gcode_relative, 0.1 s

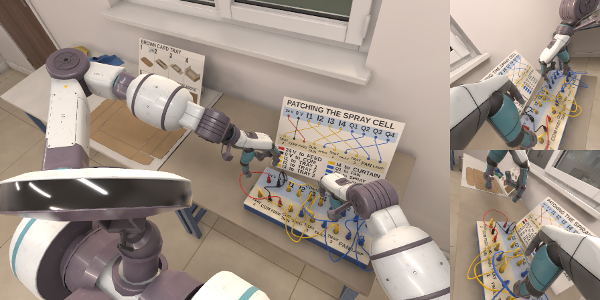R 590 -219 169, -3 4 -100, 71 70 1, 45, tips 22 12 154, 22 100 155, 9 54 88. L 572 8 246, -8 -12 -99, -81 58 -1, 49, tips 21 -10 153, 21 -105 154, 8 -54 93. Base. Camera 85 -299 1084, 46 42 -78, 54 -83 -14

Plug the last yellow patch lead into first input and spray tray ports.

T1 G91 G1 X-1.7 Y-10.4 Z16.3 A0.4 B0.3 C-0.8 S49.2
T2 G91 G1 X0.0 Y0.0 Z0.0 A0.0 B0.0 C0.0 S49.5
